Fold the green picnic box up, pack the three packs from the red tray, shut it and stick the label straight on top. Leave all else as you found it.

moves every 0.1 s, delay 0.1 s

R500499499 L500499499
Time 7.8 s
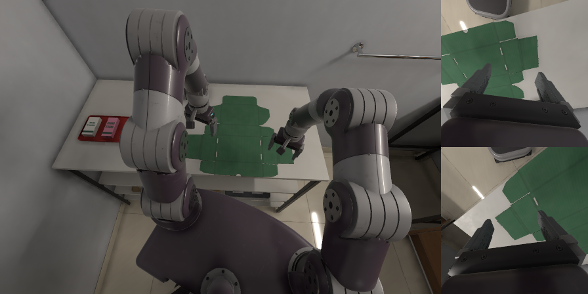C560 R565684346500600499411500545094e561570305 L481665363500600500410500544094e476549323 E526560

B500499505
B500497517
B500495533
B499492548
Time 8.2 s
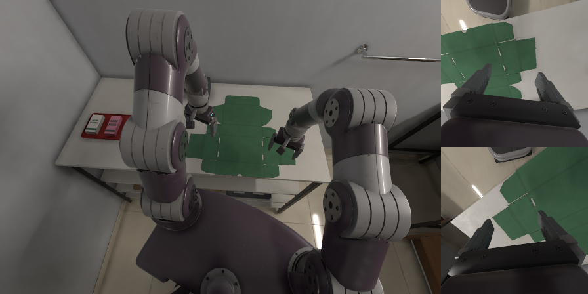C560 R565684346500600499411500545094e562571304 L481665363500600500410500544094e477549324 E526560

B499490559
B499489565
B500489567
B500489565
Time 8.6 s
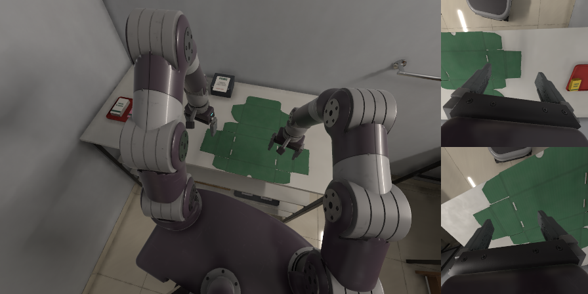C560 R565684346500600499411500545094e562570304 L481665363500600500410500544094e478549325 E526560

B500490558
B499492547
B499495532
B500497516
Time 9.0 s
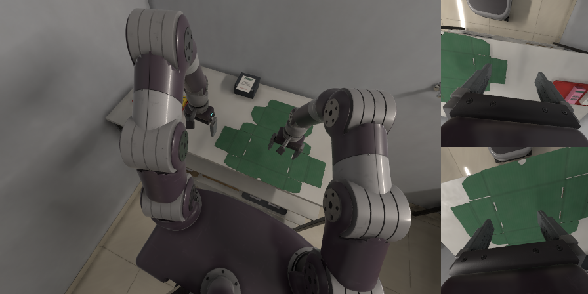C560 R565684346500600499411500545094e562571304 L481665363500600500410500544094e477549324 E526560

hold
hold
hold
hold
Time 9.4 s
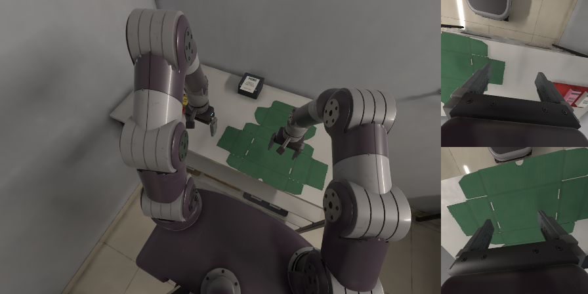C560 R565684346500600499411500545094e561571305 L481665363500600500410500544094e476549323 E526560

R500499498
hold
hold
hold
E503493
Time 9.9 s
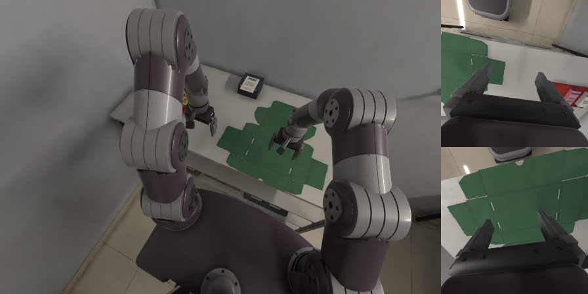C560 R565684346500600499411500545094e561571305 L481665363500600500410500544094e476549323 E526560

E508481
E511474
E509479
hold
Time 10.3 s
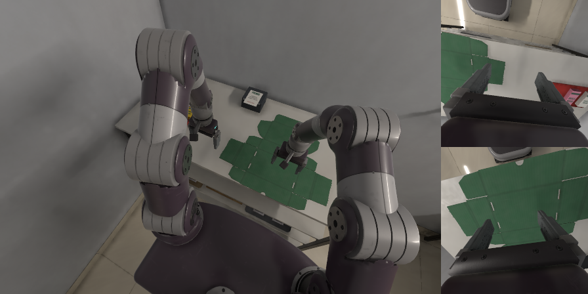C556 R569685343500600499412500548094e564572302 L485666362500600500412500547094e479550323 E528556

hold
hold
hold
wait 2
R515488481499499500460 L523496493499502502460
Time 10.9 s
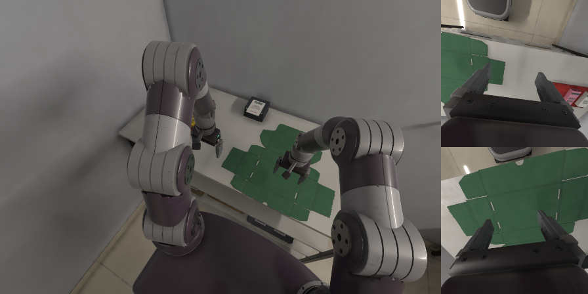C555 R570685341500600499413500549094e564572301 L487666362500600500412500548094e480551323 E529554

R531478464498498500460 L545495487497505504460
R538474456497497501460 L550502485496505505460
R537474456497497501460 L543511488497504504460
R536473457497498500460 L525510493498503502460
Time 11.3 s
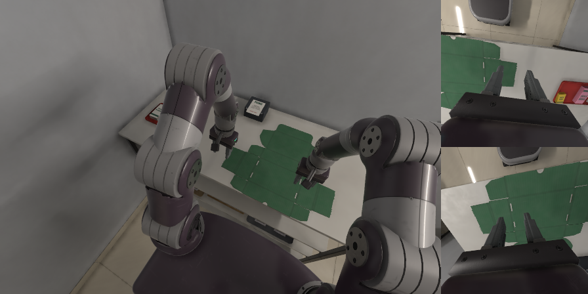C555 R582677327499600497411501546026e570564293 L504667358494600496415497553031e489552323 E529554

R535475458496498499500 L508504497499501500484
R532485459496497499500
R529495464497498500500
R518500478498499500500
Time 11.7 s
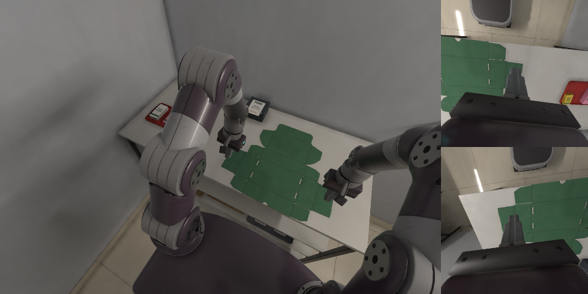C555 R597669310499600493410502543000e578554280 L508669357493600495416497554000e494554324 E529554

R507500491
hold
hold
hold
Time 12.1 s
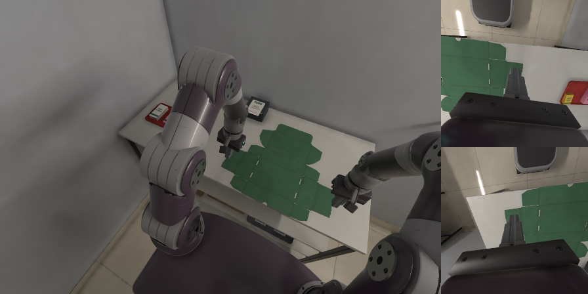C555 R600669306499600492409502542000e581554278 L508669357493600495416497554000e494554324 E529554

hold
L499498498
R500499498
hold
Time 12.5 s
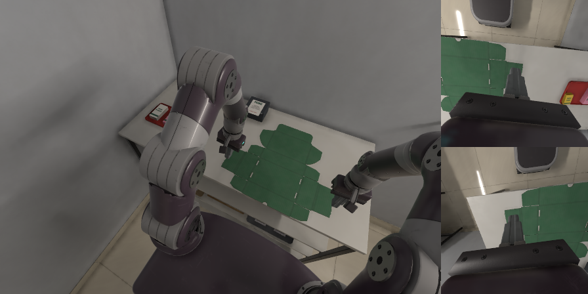C555 R600669306499600492409503542000e581554278 L508669357493600495416497554000e494554324 E529554

hold
hold
R499501499 L499501499
R499506499e500507501 L499506499e500506500
R499513499e500514501 L500513499e500514500
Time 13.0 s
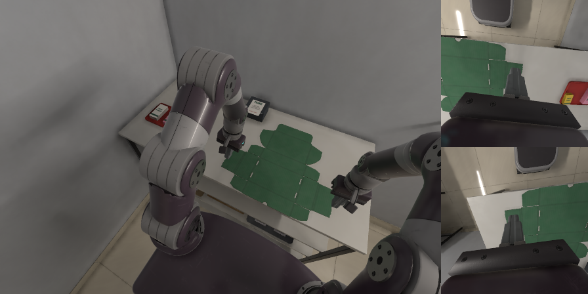C555 R600669306499600492409503542000e581554278 L508669357493600495416497554000e494554324 E529554

R500519499e501520502 L500519499e500519501
R500522500e502522503 L500522499e501521502
R500522499e501522503 L499522499e501521502
R499519499e500520501 L499519499e500520501
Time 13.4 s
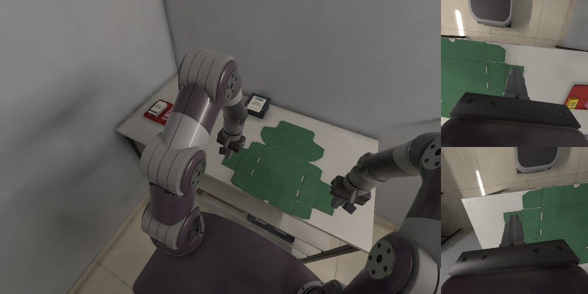C555 R600671306499600492409503542000e581554279 L508671357493600495416497554000e494554324 E529554

R499517499e500519500 L500517499e500518500
R499518499e500519501 L500518499e500519500
R500517499e500519500 L499518499e500519500
R500517499e500519500 L499517500e499518500
